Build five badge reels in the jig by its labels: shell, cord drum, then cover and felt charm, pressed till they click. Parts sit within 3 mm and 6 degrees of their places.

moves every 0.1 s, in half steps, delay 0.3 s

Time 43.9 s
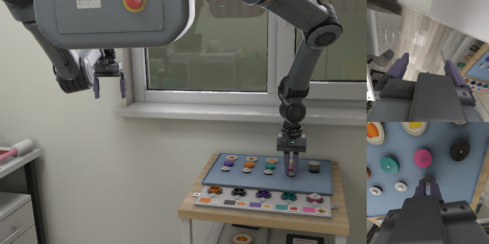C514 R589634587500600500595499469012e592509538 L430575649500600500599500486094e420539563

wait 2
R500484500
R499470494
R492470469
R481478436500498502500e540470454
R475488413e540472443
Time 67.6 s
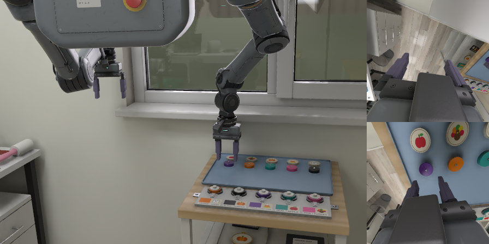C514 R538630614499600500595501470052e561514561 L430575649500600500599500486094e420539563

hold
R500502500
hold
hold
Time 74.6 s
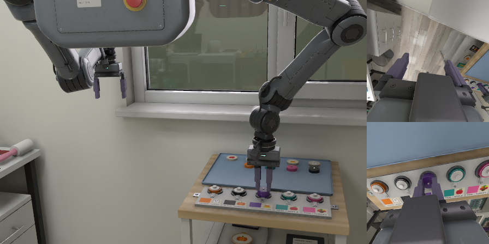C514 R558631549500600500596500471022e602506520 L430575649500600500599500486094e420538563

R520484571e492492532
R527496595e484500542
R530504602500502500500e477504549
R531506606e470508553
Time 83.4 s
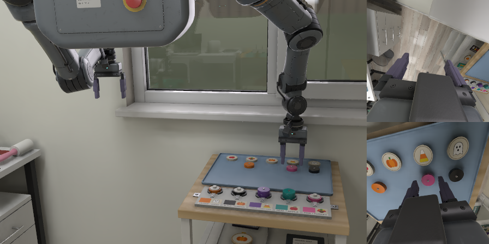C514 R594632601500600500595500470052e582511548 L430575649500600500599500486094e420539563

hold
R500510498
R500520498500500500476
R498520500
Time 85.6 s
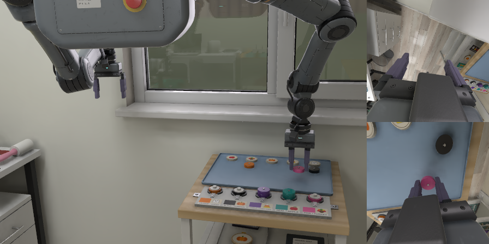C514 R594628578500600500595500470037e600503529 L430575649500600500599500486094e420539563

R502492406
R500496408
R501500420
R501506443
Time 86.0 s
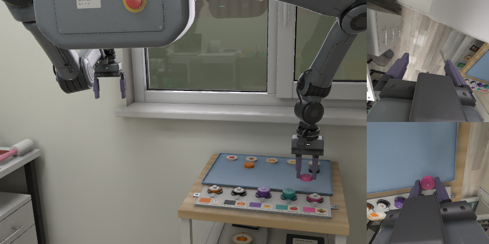C514 R594627557501600501596500470037e607497514 L430575649500600500599500486094e420539563

R501512465
R499510484
R499506496498498500500
R500502500
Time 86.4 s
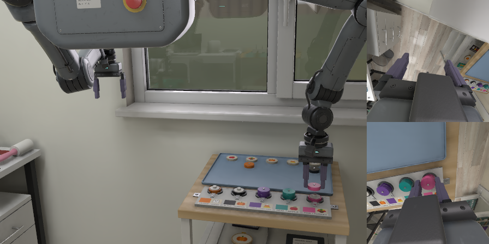C514 R595627540501600500595500470037e610493503 L430575649500600500599500486094e420539563

hold
hold
R500506502
R500512502
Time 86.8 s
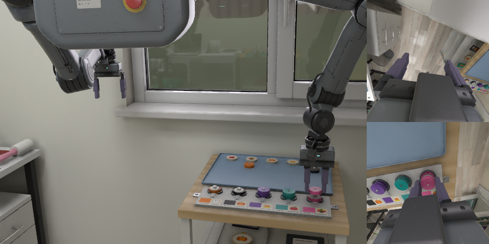C514 R595628538500600500596500471037e610494503 L430575649500600500599500486094e420539563

R500514500
R502512498
R500514498
R500518498502500500500
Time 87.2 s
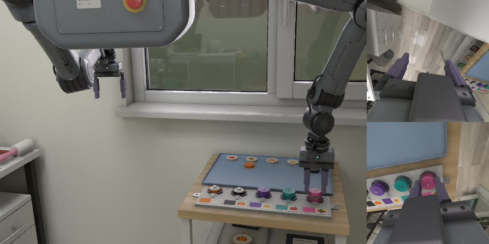C514 R595630538500600499596500471037e610495504 L430575649500600500599500486094e420539563

hold
R498510498500500500515
R498504500
R498498500
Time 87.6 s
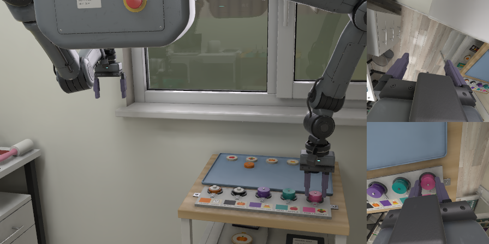C514 R595632538500600500596500471037e610496505 L430575649500600500599500486094e420539563

R500496500
hold
hold
hold
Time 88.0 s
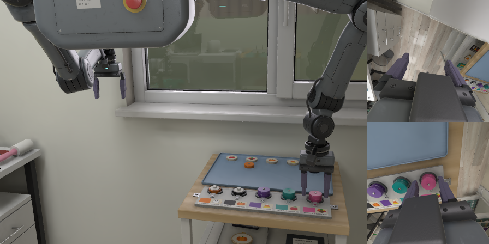C514 R594632538500600500596500471052e610496505 L430575649500600500599500486094e420539563

hold
hold
R500484500
R501470506
R511474537
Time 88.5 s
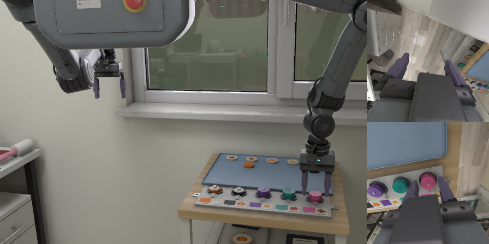C514 R595631538500600500596500471052e610496504 L430575649500600500599500486094e420539563

R520488570500502500500e493506538
R526498593e487514558
R532504600
R530506602
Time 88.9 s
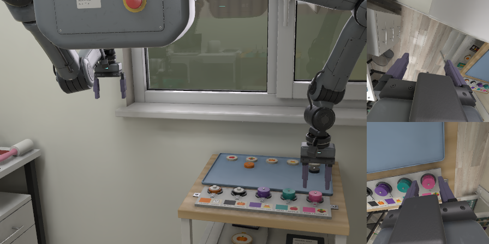C514 R596627543500600500596500471052e610494504 L430575649500600500599500486094e420539563

R531504604
R530506602500502500500
R530506600
R529506598
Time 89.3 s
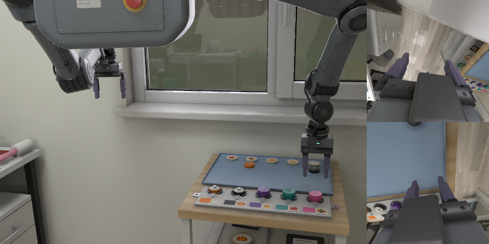C514 R603627565500600500596500470052e606498517 L430575649500600500599500486094e420539563

R528510590
R521516565
R516518540
R512512518
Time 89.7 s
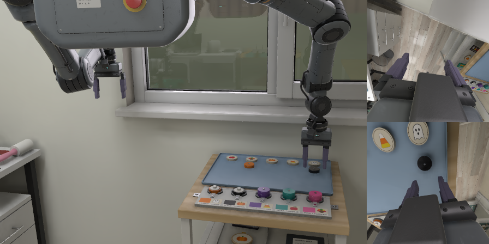C514 R610629588499600500595501470052e596506534 L430575649500600500599500486094e420539563

R505506505
hold
hold
hold
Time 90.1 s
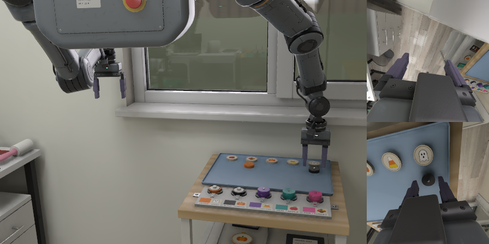C514 R612632595500600500595500470052e583513546 L430575649500600500599500486094e420539563

R500510500
R502520500500500500476
R498520498e476518511
R500512498
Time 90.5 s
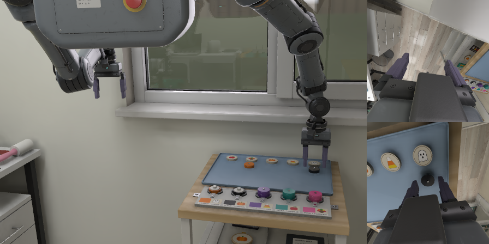C514 R612632595500600500595500470052e582514546 L430575649500600500599500486094e420539563

hold
hold
hold
hold
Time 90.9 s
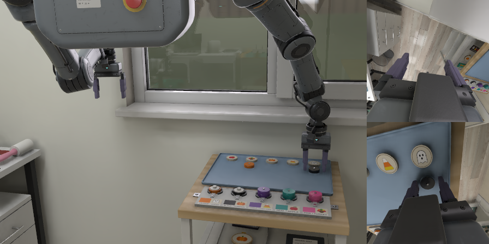C514 R612636595500600500595500470050e578517548 L430575649500600500599500486094e420539563

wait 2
R500486500
R495472497
R474472483
R447480470e567466446
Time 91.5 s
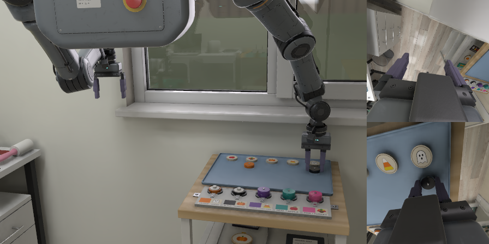C514 R612636595500600500595500470037e577517548 L430575649500600500599500486094e420539563

R424486458
R411490452
R406492449
R404494447
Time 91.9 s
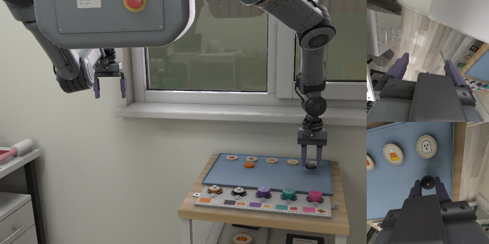C514 R606630592500600500595500469037e591509540 L430575649500600500599500486094e420539563

R406496447
R406496447500498500500
R406494447e504500489
R406494447498498502500
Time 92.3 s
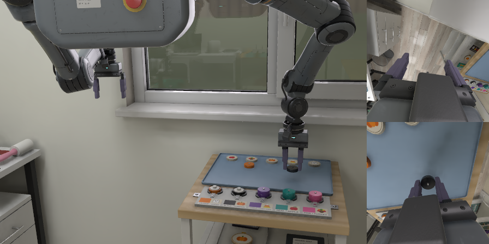C514 R587628580501600500595500469037e598506529 L430575649500600500599500486094e420539563

R408494449
R408496447
R411496450
R415498453e484522511
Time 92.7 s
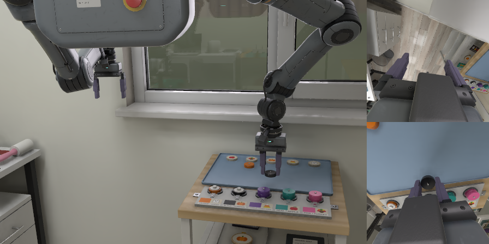C514 R566627569500600500596500471037e600506526 L430575649500600500599500486094e420538563

R434504464500500500500e484520513
R459512477
R481512487
R493506497
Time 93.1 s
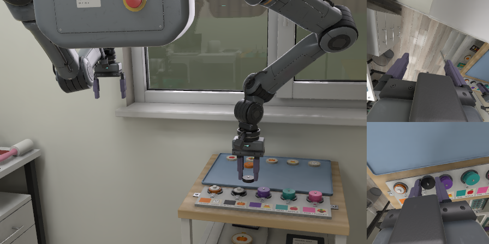C514 R546626558500600500596500471037e597511526 L430575649500600500599500486094e420539563

R500502500
hold
hold
hold
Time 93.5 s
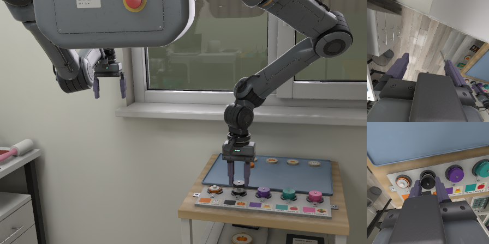C514 R540628554500600500596500471037e595514527 L430575649500600500599500486094e420539563

R500508500
R500514498
R498514498
R500512500
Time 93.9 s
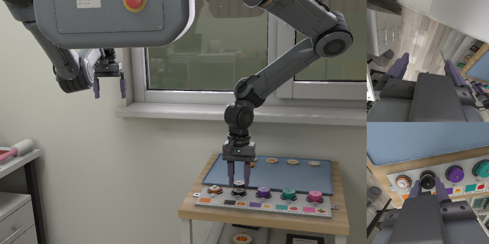C514 R540628554500600500596500471037e595514527 L430575649500600500599500486094e420539563

R500514500
R500516498
R500514498
R500512498500500500515
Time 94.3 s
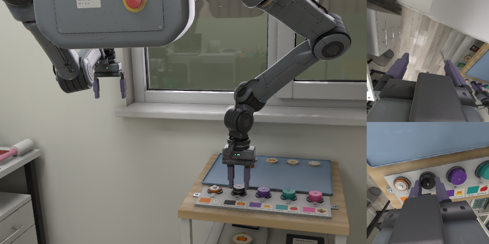C514 R540631554500600500596500471037e594515527 L430575649500600500599500486094e420539563

R500506498
R500500500
R500498500
hold
hold
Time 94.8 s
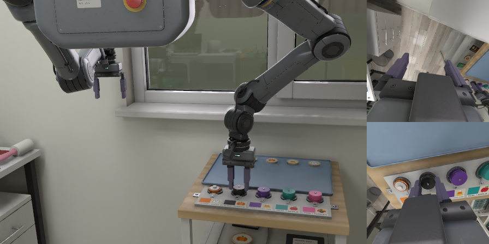C514 R540632554500600500596500471037e594516527 L430575649500600500599500486094e420539563

hold
hold
hold
R500484500
R501470506
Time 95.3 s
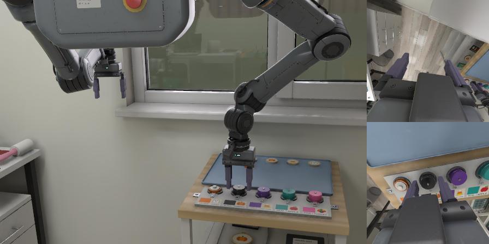C514 R540631554500600500596500471052e594516527 L430575649500600500599500486094e420539563

R511476537
R522488569e492488530
R526496593e482492542
R531502604e474498546
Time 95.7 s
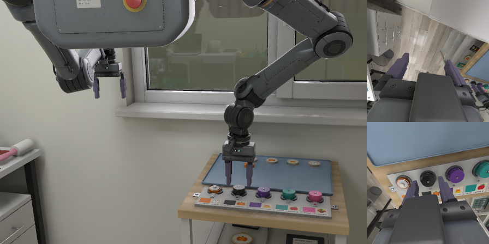C514 R541628555500600500596500471052e595514527 L430575649500600500599500486094e420539563

R532506604500502500500e468500547
R532506604
R531506604
R530506602
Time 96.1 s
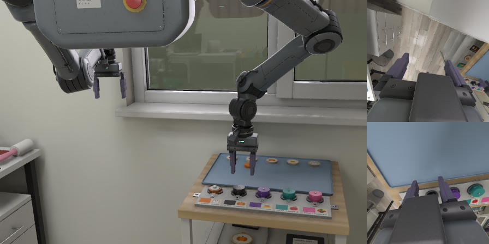C514 R547627576500600500596500471052e592513535 L430575649500600500599500486094e420539563

R530506600
R528508592
R521514567
R514516542
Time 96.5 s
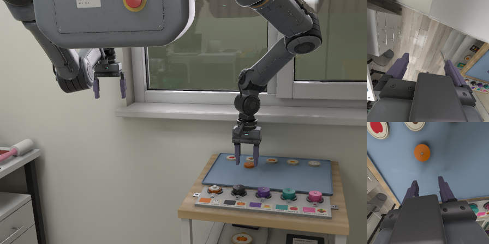C514 R554629599500600500595500470052e582513546 L430575649500600500599500486094e420539563

R510514518
hold
hold
hold
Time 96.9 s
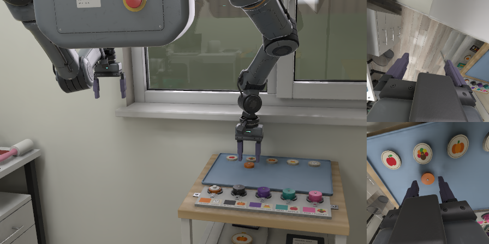C514 R558631612500600500595501470052e570516555 L430575649500600500599500486094e420539563

R500502500
hold
hold
R500510500500502500500
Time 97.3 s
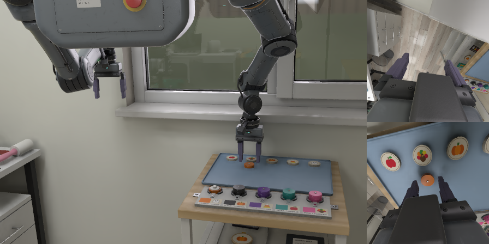C514 R558632613500600500595500470052e568516555 L430575649500600500599500486094e420539563

R498518500500502500476
R498518500
R500512500
hold
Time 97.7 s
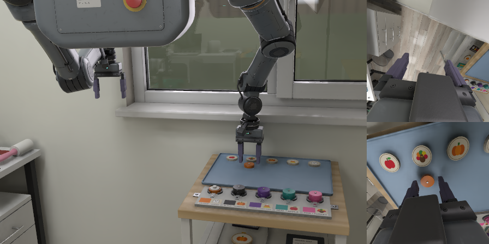C514 R558634613500600500595500469052e567517556 L430575649500600500599500486094e420539563

hold
hold
hold
hold
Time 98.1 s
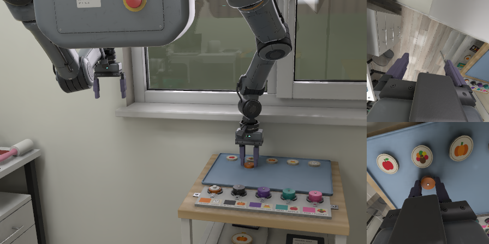C514 R558635613500600500595500469037e565518556 L430575649500600500599500486094e420539563

hold
R500502498
hold
R500504498
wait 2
R500488498
R497474493e531478500
R483470475e547476489
R466476452e553488471
R454486430e550496464
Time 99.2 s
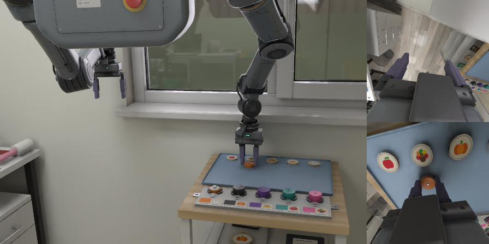C514 R557634612500600500595500469037e566518556 L430575649500600500599500486094e420539563

R448490423498498500500
R446492421
R444492421
R443494419
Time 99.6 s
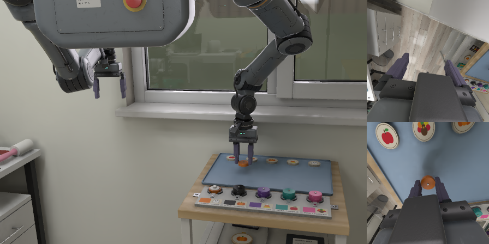C514 R550629600500600500595500469037e577514550 L430575649500600500599500486094e420539563

R446494421500498500500e516506478
R445492419e511506482
R446492421e507512482
R449496424e501514485
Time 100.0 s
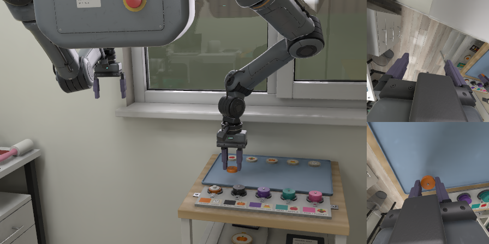C514 R537627582500600500595500470037e583516543 L430575649500600500599500486094e420539563

R454498434
R466506452
R480512469
R491510485
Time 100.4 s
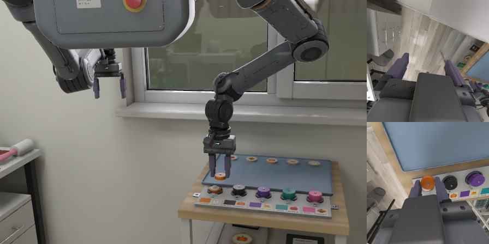C514 R526626565500600500596500471037e585518539 L430575649500600500599500486094e420539563

R497506496
hold
hold
hold
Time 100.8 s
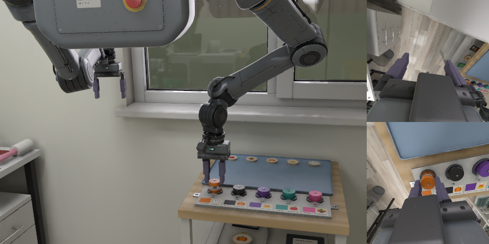C514 R522628559500600500596500471037e583521538 L430575649500600500599500486094e420539563

R500506502
R500512502
R500514500
R500512500
R502514500
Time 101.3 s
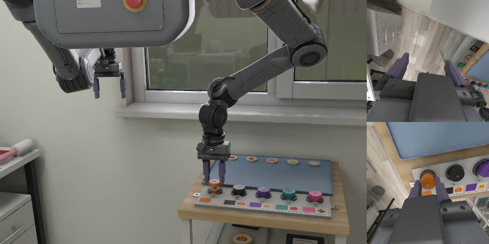C514 R522629560500600500596500471037e583521538 L430575649500600500599500486094e420539563

R502516498
R502514498
R502512498500500500515
R502506498
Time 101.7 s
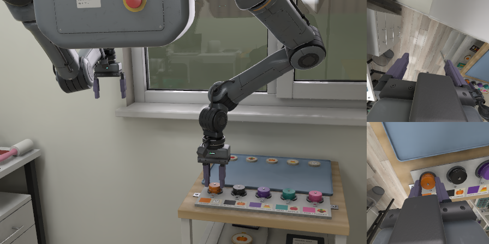C514 R522631560500600500596500471037e582523537 L430575649500600500599500486094e420539563

R500500500
R500498500
hold
hold
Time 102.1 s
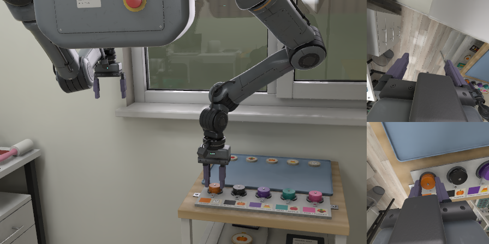C514 R522632560500600500596500471037e582523537 L430575649500600500599500486094e420539563

hold
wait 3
R500484500
R501470506502500500506
R511474535508500498500e508482511
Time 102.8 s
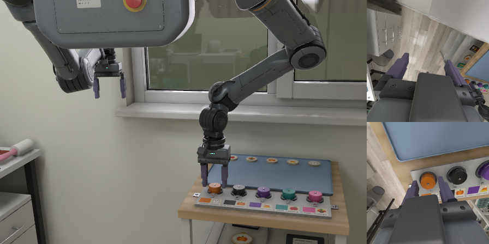C514 R522631560500600500596500471052e582523537 L430575649500600500599500486094e420539563

R521486563515500495500e505482515
R527494584519500494500e501486514
R528500592521502494500e496490513
R529502598523502491500e494492513
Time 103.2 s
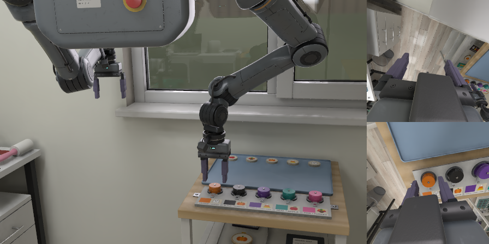C514 R523627563500600503596500471052e584520538 L430575649500600500599500486094e420539563

R529502596523500491500e492494514
R529502596523500493500e492494514
R531502598525502493500e491494516
R531502598525502493500e487496517
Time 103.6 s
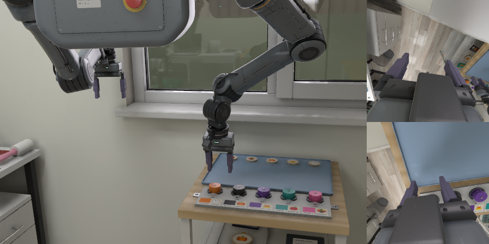C514 R529626583506598518595500470058e583518541 L430575649500600500599500486094e420539563

R529502596523500493500e481500520
R529500596521500494500e478500523
R529502596519500494500e472502524
R528504592511500496500e465504527
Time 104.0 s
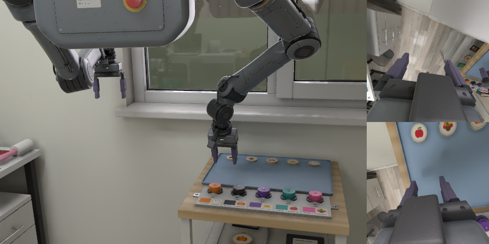C514 R536627604511593536595500469058e580517545 L430575649500600500599500486094e420539563

R524504583e459506528
R516510562e461508522
R511516535e468510514
R505514513
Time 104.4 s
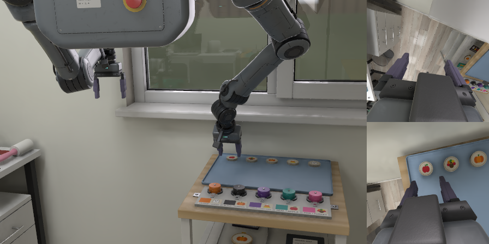C514 R542628626515587547595500470058e574517551 L430575649500600500599500486094e420539563

hold
hold
hold
R500518500
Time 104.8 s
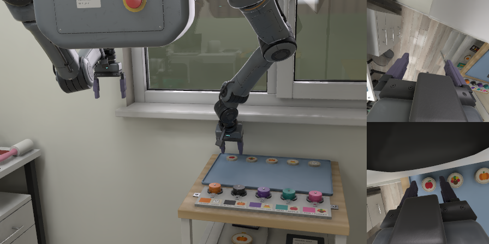C514 R545630635515587547595500470058e567519554 L430575649500600500599500486094e420539563

R500532500502500500478
R498524498
R500510500
hold
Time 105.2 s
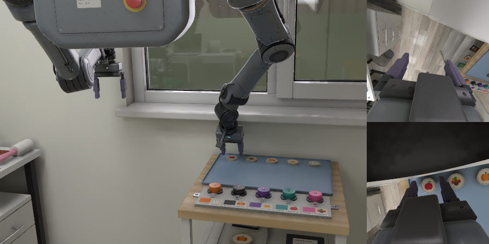C514 R545633635515587547595500469058e566520554 L430575649500600500599500486094e420539563

hold
hold
hold
hold
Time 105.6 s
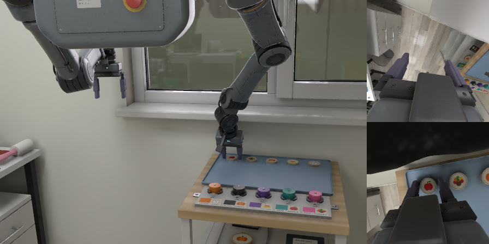C514 R545635635515586548595500469044e563522554 L430575649500600500599500486094e420539563

hold
hold
hold
R500498502
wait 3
